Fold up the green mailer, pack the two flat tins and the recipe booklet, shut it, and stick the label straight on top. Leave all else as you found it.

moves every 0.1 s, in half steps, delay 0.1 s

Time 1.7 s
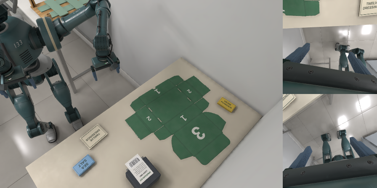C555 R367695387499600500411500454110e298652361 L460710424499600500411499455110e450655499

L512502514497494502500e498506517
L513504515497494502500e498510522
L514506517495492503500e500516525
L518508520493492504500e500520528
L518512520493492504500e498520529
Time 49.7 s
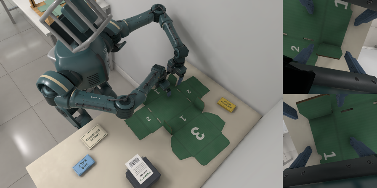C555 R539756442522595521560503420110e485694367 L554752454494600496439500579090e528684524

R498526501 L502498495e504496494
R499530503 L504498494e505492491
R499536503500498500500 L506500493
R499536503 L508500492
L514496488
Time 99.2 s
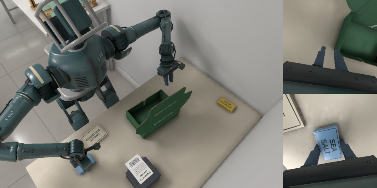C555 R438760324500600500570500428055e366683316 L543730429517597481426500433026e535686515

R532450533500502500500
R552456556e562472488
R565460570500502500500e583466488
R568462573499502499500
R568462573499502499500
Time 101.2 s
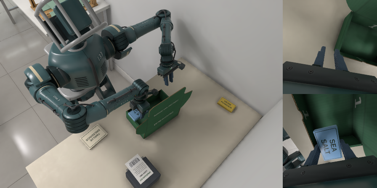C555 R506737387500600500562500422055e448670343 L543730429518597481426500433026e535686515

R530502503
R510500499
hold
hold
R500526500
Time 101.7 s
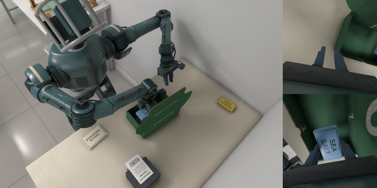C555 R512738388500600500561500421055e450671346 L543730429517597481426500433026e535686515

R499554501
R499568501
R497568500
R499560501e505524503
R499550501
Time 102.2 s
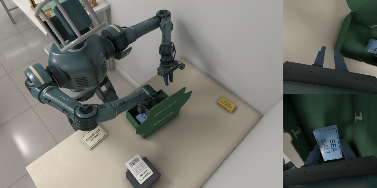C555 R511752388500600500561500421055e452680346 L543730429517597481426500433026e535686515

R500536500
R499528499500500500514
R499516499
hold
hold
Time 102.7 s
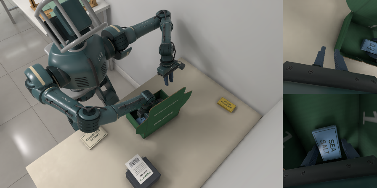C555 R512759387500600500561500421069e452682346 L543730429518597481426500433026e535686514

hold
hold
R500476503 L530506495499500499540
R500444503500502500500 L562512488497498497540
R499416499 L583518485496496496540
R490408498499508499500e486446494 L595518483495496494540
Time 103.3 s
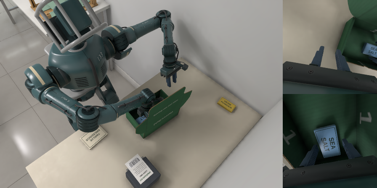C555 R511752388500600500560500420069e451678345 L552732428519596480427500432043e536686513

R473424497498528494500e474444483 L599520482495498494535
R455448494499550490500e459448469 L602522482495498494500
R445468490499558487500e453454465 L600520481495496494500
R445474490499558487500 L599518482495496494500
R450482491498552489500 L600520481493496493500
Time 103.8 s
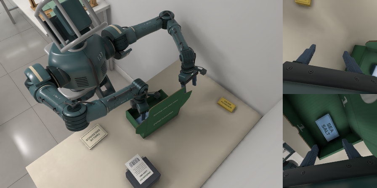C555 R501736386507600498529496404069e441664338 L578738423524594476429500430082e541683506

R457490487498546491500 L599522482493496493500
R455494465498546491500 L600520481495498494500
R451494442499550490500e436476464 L599520482495498494500
R446494425499548490500e423480459 L600520481495496494500e522494440
R447494416501546492500e418488458 L600520481493496495500e521498433
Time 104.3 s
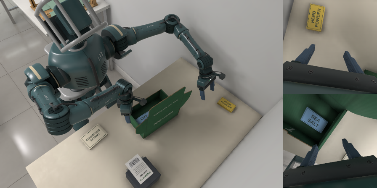C555 R488733377514599492483495402069e426658329 L605744418529591472431500428082e547682492

R453494414501542492500 L598518480495496494500
R456496411499540493500 L592520483495496494500
R454496409498540494500 L577516485495498494500
R453496411499538493500 L559510488496498496500
R457496415499536493500e420506482 L530504492
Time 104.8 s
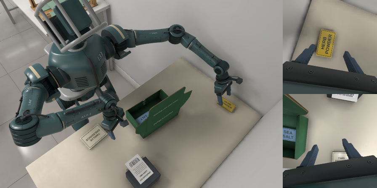C555 R476732352517598486446497416069e403659320 L629749414534589469433500426082e551686474

R461496420498534494500e428504489 L510502496
R467496436499528496500e444504494
R476498455499522496500e461508495
R489498475
hold
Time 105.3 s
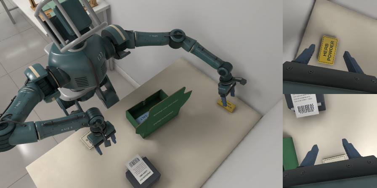C555 R468731335518597481427500432069e389660318 L631749413535588469433500426082e551687472

hold
hold
L500516500
L501534501
L503542500
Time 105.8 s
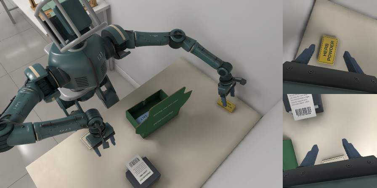C555 R467731334518597481427500432069e389660318 L631751413535588469433500426082e551689471

L503540500
L501532501
L500524500
L500512500
hold
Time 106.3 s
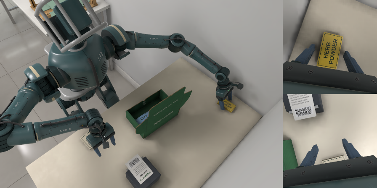C555 R467731334518597481427500432069e389660318 L631760413535588469433500426082e551693470

hold
L500500500500500500469
hold
hold
hold
hold
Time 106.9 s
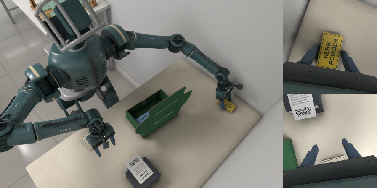C555 R467731334518597481427500432069e389660318 L632760413535588469433500426059e551693470

hold
hold
L500500500500500500494
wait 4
L496478501500502500500
L488456505500506500500e500468530
L462446515500516500500
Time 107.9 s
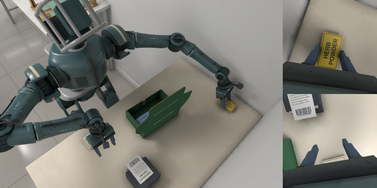C555 R468731334518597481427500432069e389660318 L630755413534588468432500427055e551690472

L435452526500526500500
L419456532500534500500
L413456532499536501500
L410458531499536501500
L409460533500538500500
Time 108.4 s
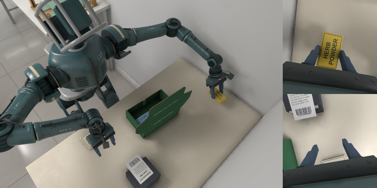C555 R467731334518597481427500432069e389660318 L610743421524588459414500449055e545685498

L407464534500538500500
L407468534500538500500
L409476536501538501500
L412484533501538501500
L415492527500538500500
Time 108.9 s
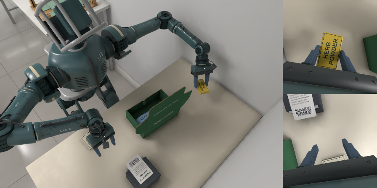C555 R467731334518597481427500432069e389660318 L586736430509588454402500481055e535688516

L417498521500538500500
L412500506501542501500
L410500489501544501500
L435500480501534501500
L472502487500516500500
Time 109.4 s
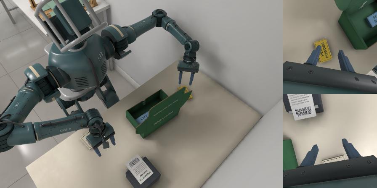C555 R467731334518597481427500432069e389660318 L564736431492588454401500517049e530690521

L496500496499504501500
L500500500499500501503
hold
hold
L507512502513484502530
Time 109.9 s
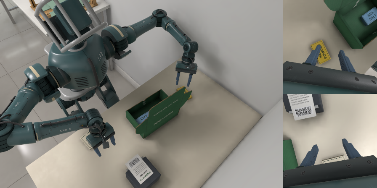C555 R467731334518597481427500432069e389660318 L563736430491588453402500518052e530690521

L514526504525466504500
L518536503534454505500
L521540506539450505500
L522540504541448507500
L521538506538450507500
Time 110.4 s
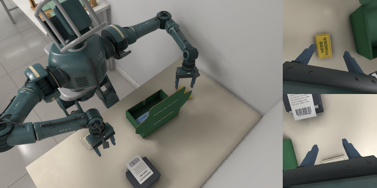C555 R467731334518597481427500432069e389660318 L568745431500598481403496478082e538688511

L518532505532456503500
L514524504525466502500
L507514502513482502500
L503504500504494502500
hold
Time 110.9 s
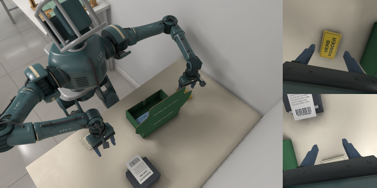C555 R467731334518597481427500432069e389660318 L571750432500600500411500454082e543687502

hold
L499526501500502500500
L498552504
L500554503
L500540500
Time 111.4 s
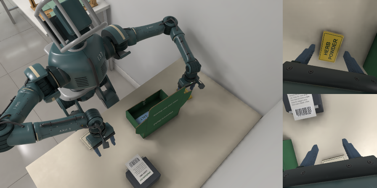C555 R468731334518597481427500432069e389660318 L571758433500600500411500454082e544688501

L500522500
Le501494499
hold
L499498499500502500468
hold
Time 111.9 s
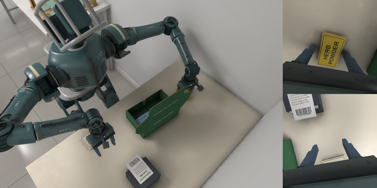C555 R467731334518597481427500432069e390660318 L571761433500600500411500455081e544688501

L500500500500500500500
hold
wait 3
L500500500500500500493
L500500500500500500504
hold
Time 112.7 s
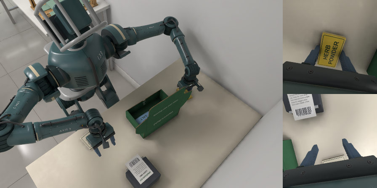C555 R467731334518597481427500432069e390660318 L571761433500600500411500455055e544688501

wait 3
L497476500500502500500
L490452498500506500500
L468436488500520500500
L446436481500534500500
L432432475500542500500
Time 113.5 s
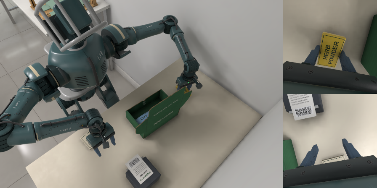C555 R467731334518597481427500432069e390660318 L564749430500600500405500468055e543686502

L426438474500546500500
L422448473501548501500
L422462473501548501500
L429480472500546500500e508484476
L438494469500546500500
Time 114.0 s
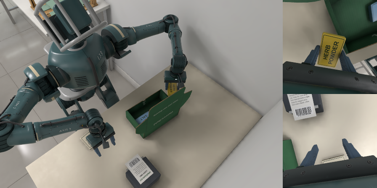C555 R467731334518597481427500432069e389660318 L544737423500600500401500511055e545683498

L454498466500544500500
L467500463499544501500
L473502454500548503500
L478504448501552501500
L478506442500554500500
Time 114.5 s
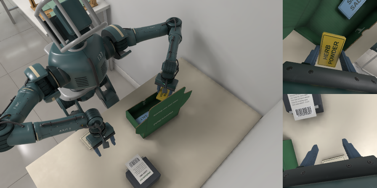C555 R468731334518597481427500432069e389660318 L535737412499600501415499553055e548681486

L478508445499554499500e509488438
L481506455499546499500
L486502467500534500500
L494502481500518500500
hold
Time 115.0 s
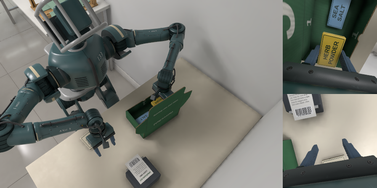C555 R467731334518597481427500432069e389660318 L531739401500600501440499580055e550679474

L500500500
hold
L500504500
L500526500
L500550500
L500566500
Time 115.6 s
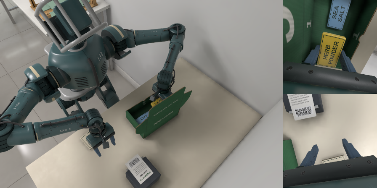C555 R467731334518597481427500432069e389660318 L531742401500600500440500580055e550681473

L500570500
L500560500
L500548500
L500538500
L500528500500500500514
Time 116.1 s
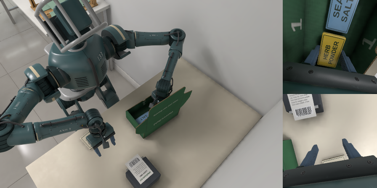C555 R467731334518597481427500432069e389660318 L531758401500600500440500580055e551688472

L501514501
hold
hold
hold
L500506500
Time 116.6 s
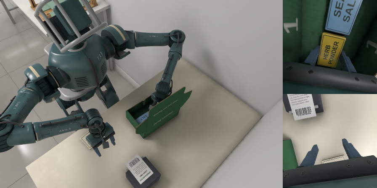C555 R467731334518597481427500432069e389660318 L531761401500600501440500580061e551688472

hold
hold
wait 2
R471500488 L499470501e500480506
R440500478 L497438503500500500540
R415500471 L493410498499500499540
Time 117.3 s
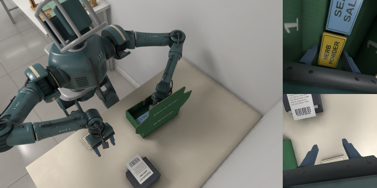C555 R464731333518597481427500432069e382661318 L531757401500600500440500580069e551685472

R404502467503500500500 L483404493500498500540
R402500464 L456418480
R400500463 L424440469500496500500e496464445
R404502465 L409456463500494500500e492464427
R410502468501500501500 L406462460e489468421
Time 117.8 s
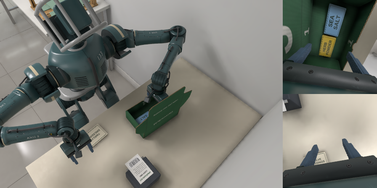C555 R438731323518596481426500432069e350675324 L519736397501600500438500578110e550676463

R425500473 L410472462500496500500e485474420
R443500478 L414480464500496500500e481478421
R468502488 L417490467500496503500e475482423
R490500495500500500500 L421496466500496503500
L421500463499496501500
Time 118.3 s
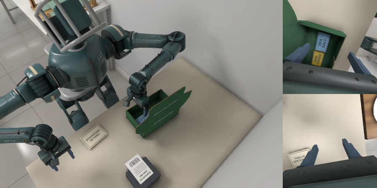C555 R422731317518597481426500432069e338685332 L495730387500600500435500576110e544670442

L417502461500496500500
L418506458500496500500
L420512458499496501500
L417522458499496501500e444502424
L413534457500496500500e437508423
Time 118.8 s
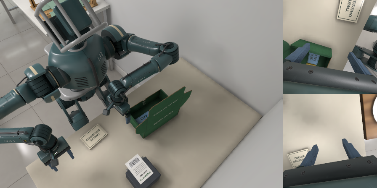C555 R423731317518597481426500432069e338685332 L474732376500600500432500573110e531669420

L412546455500496500500e434518425
L416552457e430528431
L420554458499496501500e430530439
L426552462
L440542468499498501500
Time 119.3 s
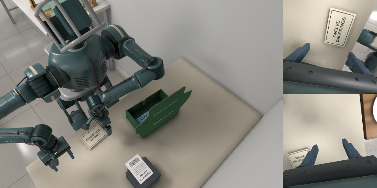C555 R423731317518597481426500432069e338685332 L451745365500600501429500570110e512676402

L458530476
L478516487
hold
L500500500
hold
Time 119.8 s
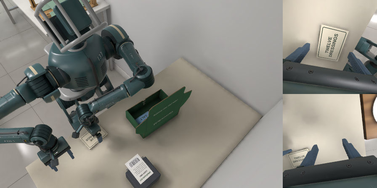C555 R423731317518597481426500432069e338685332 L443750361500600500429500570110e506679398

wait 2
L499518501
L498536504
L498542504
L500538503
L499532501
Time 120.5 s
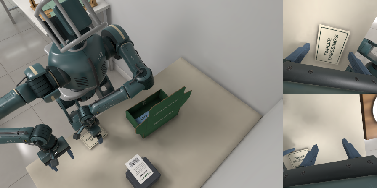C555 R423731317518597481426500432069e338685332 L443757361500600500429500570110e506684398

L500524500
L500512500
L500504500
L500502500500500500472
hold
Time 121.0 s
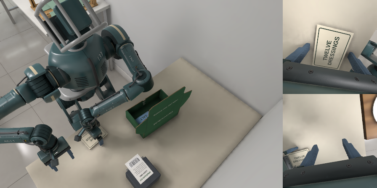C555 R423731317518597481426500432069e338685332 L443761362500600500429500570108e506685398

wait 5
L500500500500500500496
hold
hold
hold
hold
L503478500e501482501
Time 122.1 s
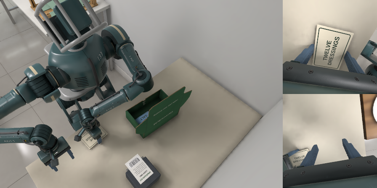C555 R423731317518597481426500432069e338685332 L443761362500600500429500570084e506685398

L512454505e514466509
L537444518
L563444532500502500500
L580446539500504500500
L584448540501504499500
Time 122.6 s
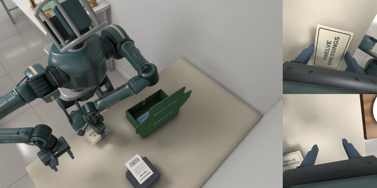C555 R423731317518597481426500432069e338685332 L452749366499600500429500571084e518676406

L585452542501504499500e570468567
L587458543501504499500e568470573
L587468543500504500500e563482577
L585476542500504500500e560492580
L581486540501504499500e551498575
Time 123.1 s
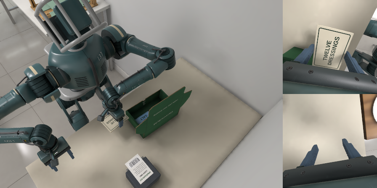C555 R423731317518597481426500432069e338685332 L476738378500600500432500573084e536671426

L577494536501504499500e542502572
L577500533e538506573
L582500532500504500500e534508577
L582502529500506500500e527510572
L582504526501506499500e524508572
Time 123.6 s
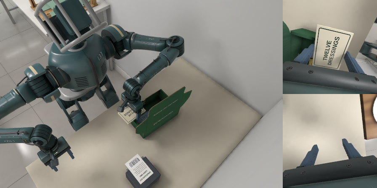C555 R423731317518597481426500432069e338685332 L497737387500600500435500576084e546672446

L588506527501506499500
L589506525500506500500
L575506522500504500500
L554504516501504499500
L529502509
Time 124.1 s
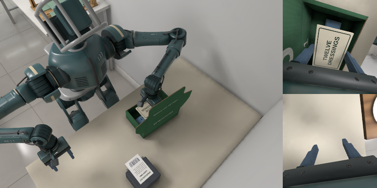C555 R423731317518597481426500432069e338685332 L519739393499600500439499579084e550676462

hold
hold
hold
hold
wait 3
L499522499
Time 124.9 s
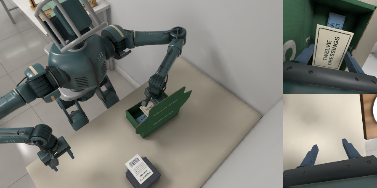C555 R423731317518597481426500432069e338685332 L521739394500600501440499580084e550676463

L499544499
L500558500
L500558500e502520493
L500548500
L500538500
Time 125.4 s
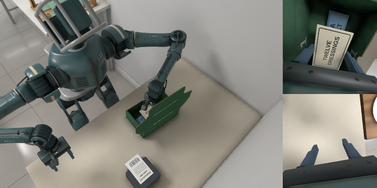C555 R423731317518597481426500432069e338685332 L521751394500600501439499580084e550682461

L500528500
L499522501500500500514
L500512500
L500504500
hold
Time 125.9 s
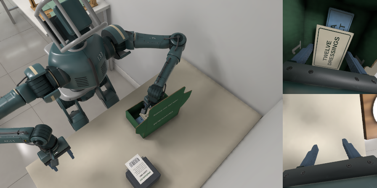C555 R423731317518597481426500432069e338685332 L521757394500600501439499580098e550684460

hold
hold
R522492510492508497460 L500474500
R547486520485518492460 L500446500
R566480529481526490460 L500424500
R575476533477530489460e593420455 L499418501497496500460e496460514
